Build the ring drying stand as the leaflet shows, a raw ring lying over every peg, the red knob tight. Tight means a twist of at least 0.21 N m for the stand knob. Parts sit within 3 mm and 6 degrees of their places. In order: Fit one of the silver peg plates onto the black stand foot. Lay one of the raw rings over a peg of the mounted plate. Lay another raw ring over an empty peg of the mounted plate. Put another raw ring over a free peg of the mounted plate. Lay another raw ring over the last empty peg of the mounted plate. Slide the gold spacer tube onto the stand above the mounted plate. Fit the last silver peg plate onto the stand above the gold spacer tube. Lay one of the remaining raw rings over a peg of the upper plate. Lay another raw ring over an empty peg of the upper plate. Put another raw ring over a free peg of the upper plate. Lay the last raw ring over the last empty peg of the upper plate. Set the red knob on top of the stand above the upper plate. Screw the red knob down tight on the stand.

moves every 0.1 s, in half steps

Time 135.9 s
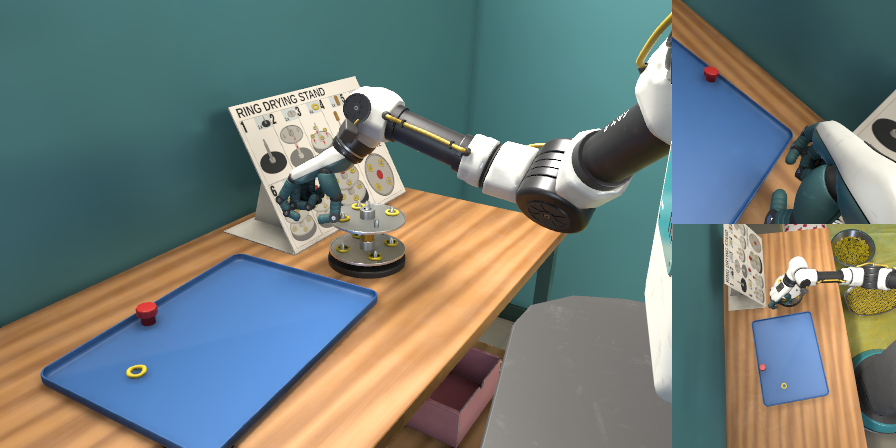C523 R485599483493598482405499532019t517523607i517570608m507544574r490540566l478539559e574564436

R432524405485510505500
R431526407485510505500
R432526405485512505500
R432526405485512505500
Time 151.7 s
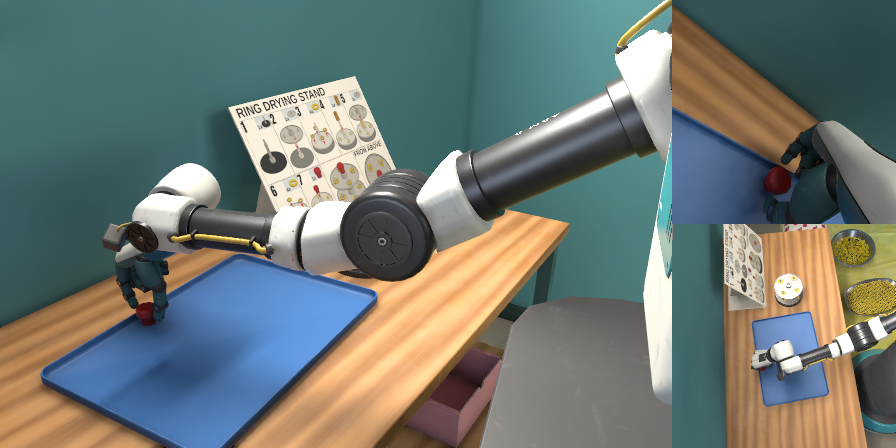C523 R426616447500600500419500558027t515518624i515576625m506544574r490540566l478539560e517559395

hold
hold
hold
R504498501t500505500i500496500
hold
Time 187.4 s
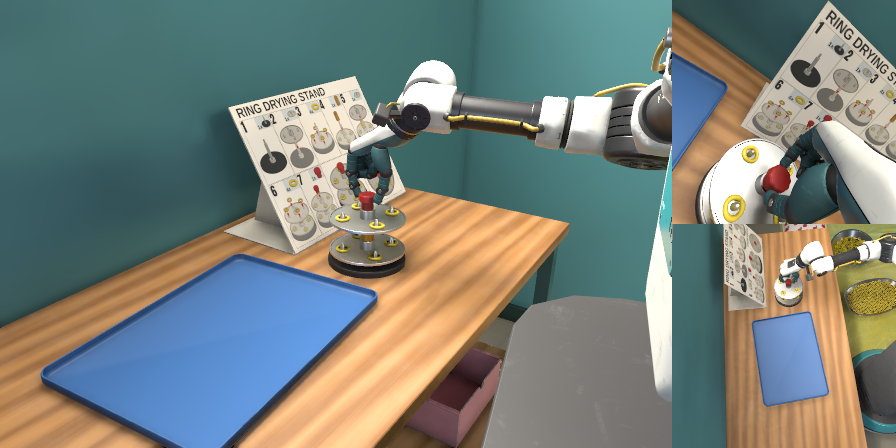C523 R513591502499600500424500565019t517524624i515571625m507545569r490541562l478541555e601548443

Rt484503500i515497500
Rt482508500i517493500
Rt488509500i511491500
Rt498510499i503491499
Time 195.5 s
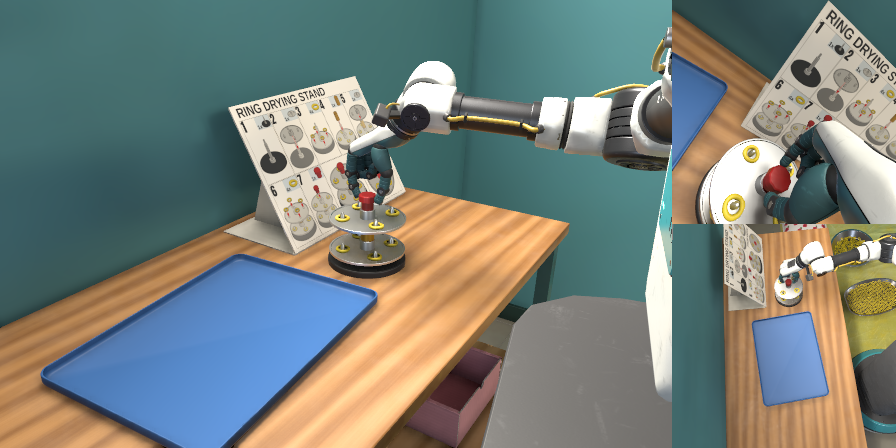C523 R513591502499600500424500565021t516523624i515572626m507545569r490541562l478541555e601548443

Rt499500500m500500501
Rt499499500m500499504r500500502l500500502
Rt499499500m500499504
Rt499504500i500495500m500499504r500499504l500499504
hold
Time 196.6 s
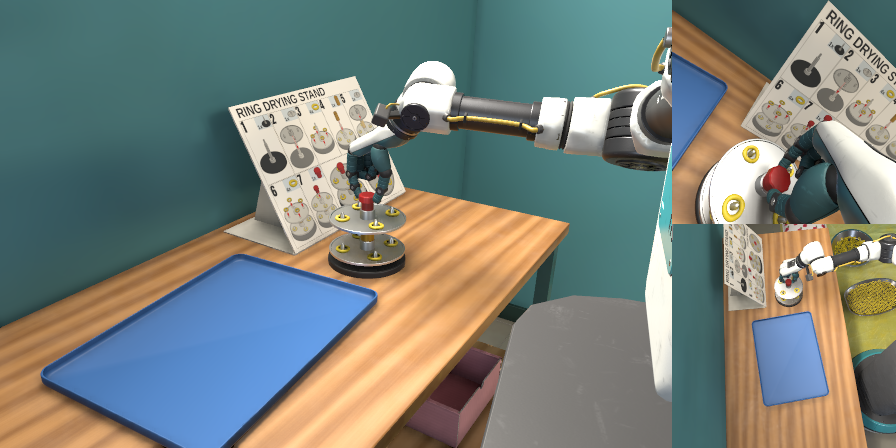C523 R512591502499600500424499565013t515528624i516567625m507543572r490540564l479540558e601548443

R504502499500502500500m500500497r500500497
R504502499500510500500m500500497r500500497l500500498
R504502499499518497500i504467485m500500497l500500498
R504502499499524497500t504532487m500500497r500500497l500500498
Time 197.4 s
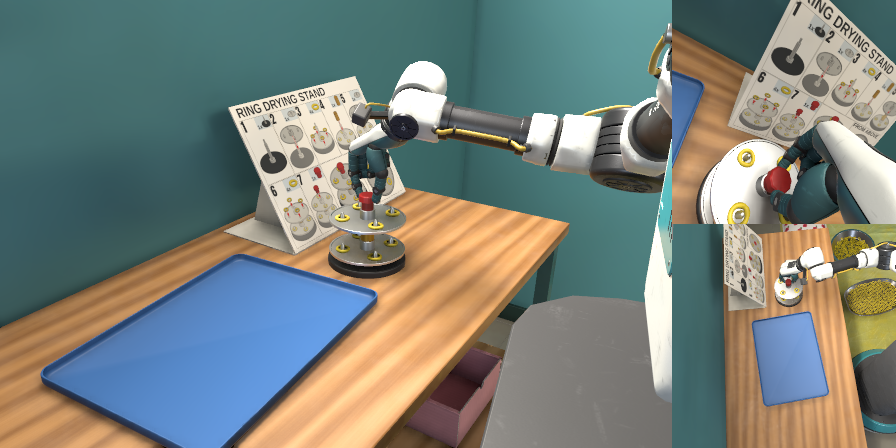C523 R512591502500600500442500581012t511528624i516566625m507544566r490541558l479541553e597554441

R508502501500526500500
R508502501501522498500t510532487m500501498r500501499l500501498
R508504501499516497500
R508502503498512499500
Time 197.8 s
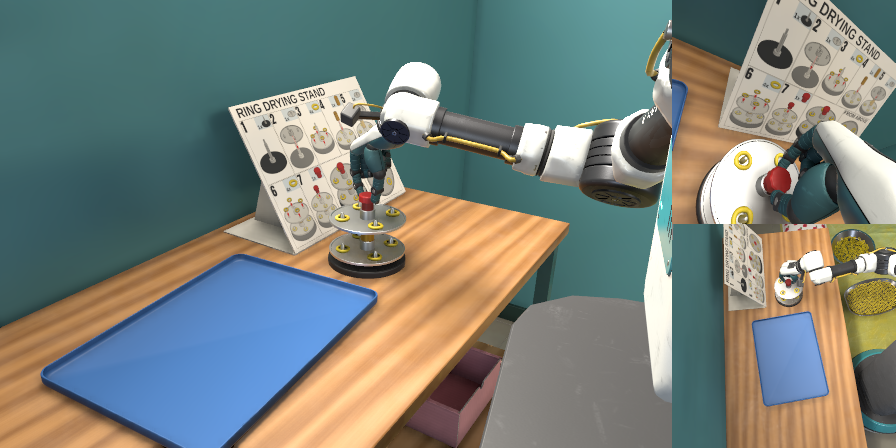C523 R512591502500600500452500588012t511528624i516566625m507545563r490542557l478542551e594558439

R508502501500510500500t511532487m500501499r500502499
R508502501500510500500
R508504501501510498500
R508504501499510497500t512532487
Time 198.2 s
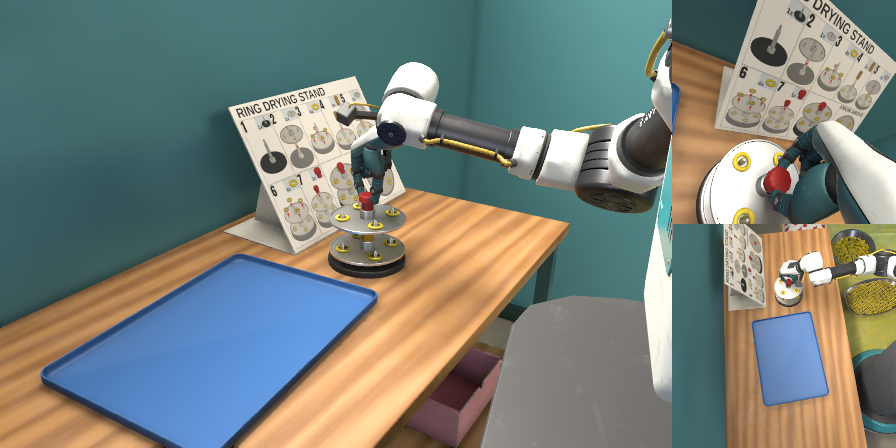C523 R512591502500600500457500590013t511528624i517566625m507545563r490543556l478542551e593560438

R508502501501510498500
R508502501500510500500
R508502501500510500500t513532487
R508504501498510499500
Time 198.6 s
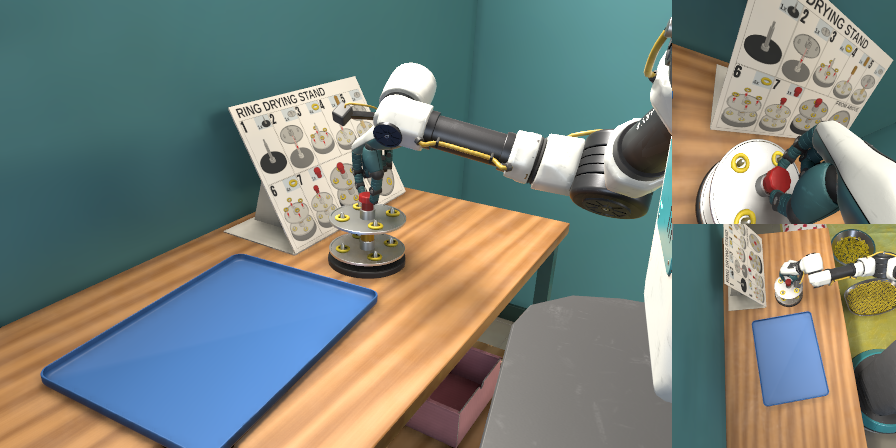C523 R512591502500600500462500593013t512528624i517566625m507545563r490543556l478542551e591561438

R508504501498510499500
R506502500498510499500
R504502499500498500500
Rt513533486i504468486
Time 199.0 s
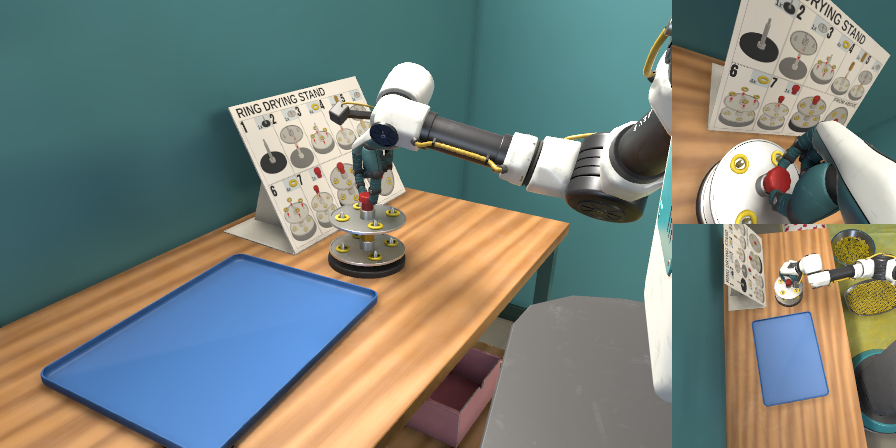C523 R512591502500600500464500593013t513528624i517566625m507545563r490543556l478542551e590562437

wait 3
Rt508520493i501480493
Rt502504499i500496499
Rt500498500i500502500
Rt501496500i501503500
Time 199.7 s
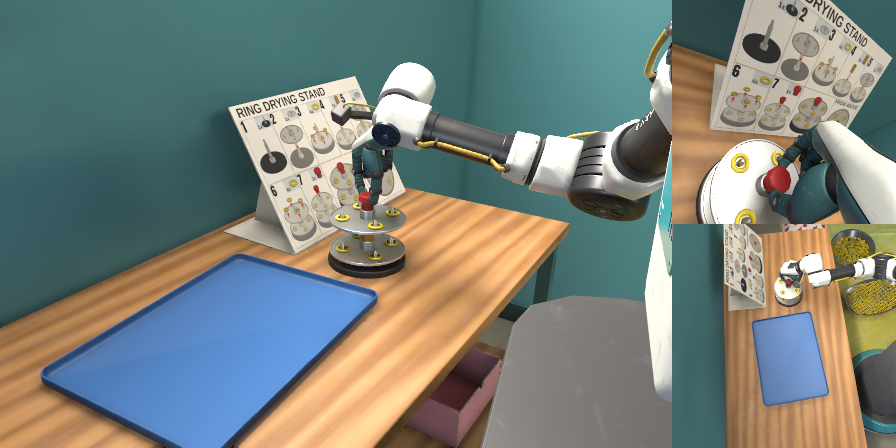C523 R512591502500600500463500593015t512527624i517568626m507545563r490543556l478542551e590562437

Rt501491500i500507500m500499502r500499501l500499501
Rt502488500i499511500m500499505r500499502
Rt501492501i498509500m500499506r500498506l501498505
Ri498503500m500500506r500499504l500499504
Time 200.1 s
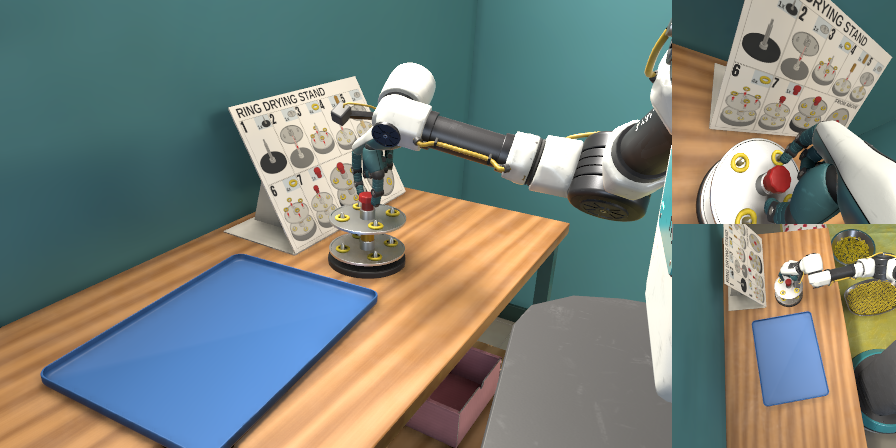C523 R512591502500600500463500593030t514516624i516578626m507544567r490542558l478541552e590562437

R504494501m500500506r500497504l501498504
R504478501m500499505r500499505l500499505
R502456501499500504500i500499500
R500438500497500508500m500500502
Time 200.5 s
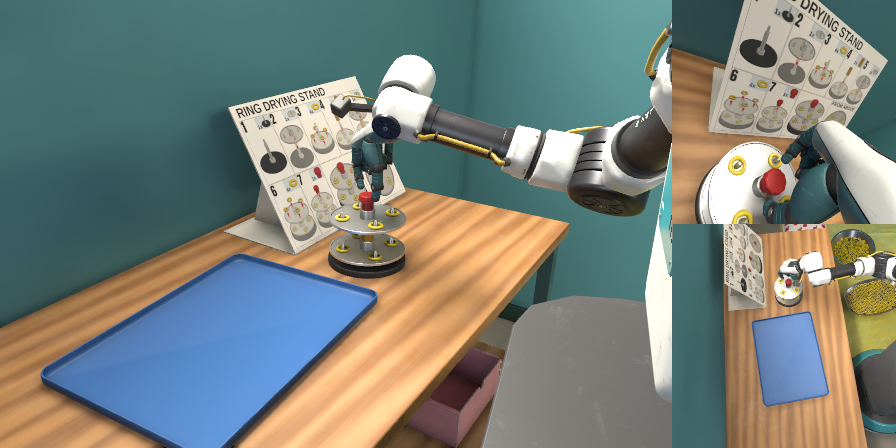C523 R512587502499600500463500593030t514516625i515578626m507543573r490540565l478539559e591560439

R499424497496500511500
R497418497495500513500r500500501
R498422495493500514500
R497430497493500514500
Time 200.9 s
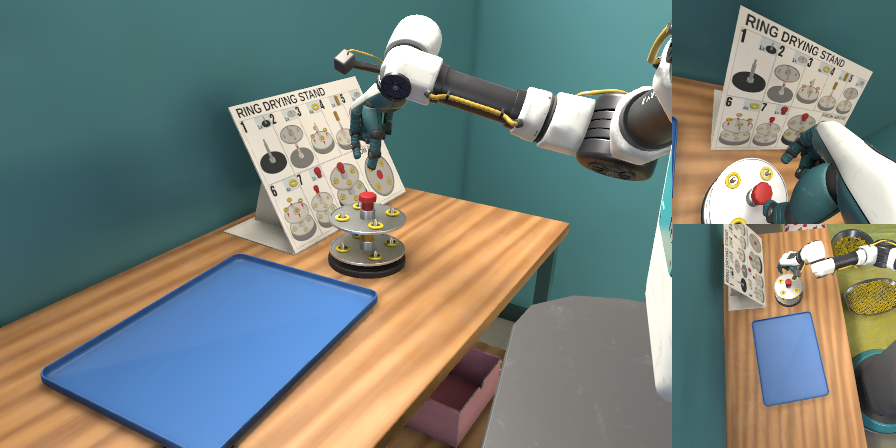C523 R510571501491600497464500593030t514516625i515577626m507544574r490540566l478539559e595549444

R498444495493500513500
R496460494496500511500
R496476494
R501490498
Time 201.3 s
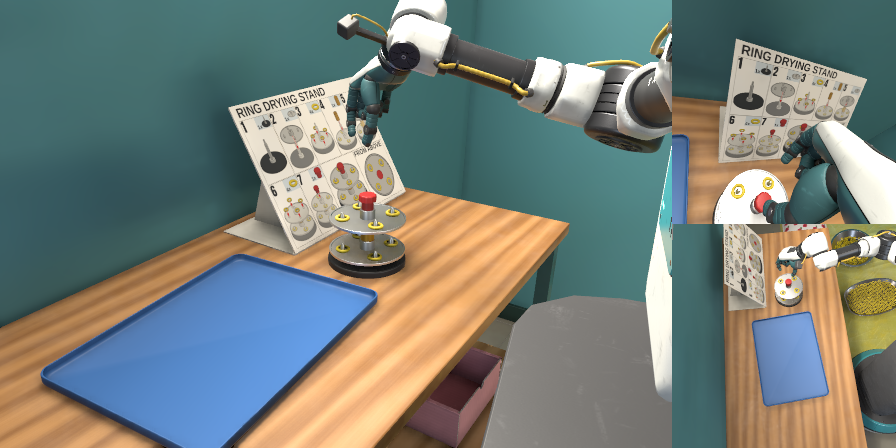C523 R508562500484599494464500593030t514516625i515577626m507544574r490540566l478539560e596543447

hold
hold
hold
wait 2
R509506499
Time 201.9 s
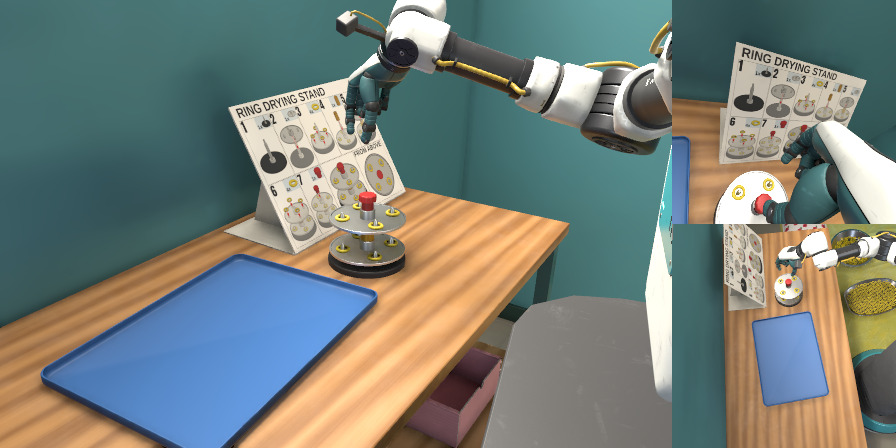C523 R508562500484599494464500593030t514516625i515577626m507544574r490540566l478539560e596543447

hold
hold
hold
hold
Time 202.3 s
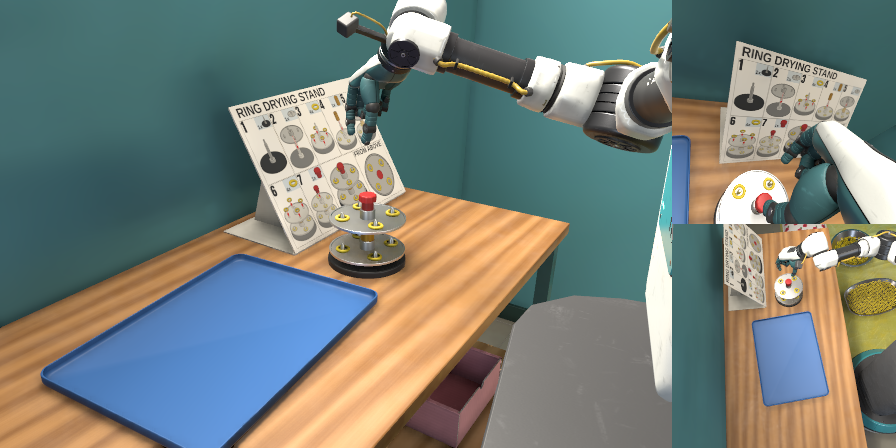C523 R508562499484599494464500593030t514516625i515577626m507544574r490540566l478539560e596542447

hold
hold
hold
hold
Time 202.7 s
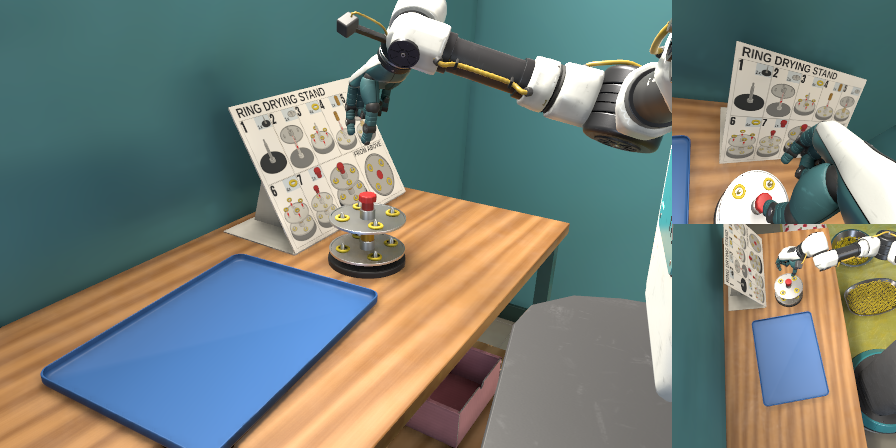C523 R508562499484599494464500593030t514516625i515577626m507544574r490540566l478539560e596542447

done
